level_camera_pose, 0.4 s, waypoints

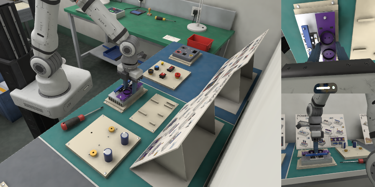R -34 609 746, 0 100 0, 80 0 -60, 39. Camera 671, 2 65 76, 100 -3 0
R491652437500600500580500440039

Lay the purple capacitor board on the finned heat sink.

R491652437500600500580500440054
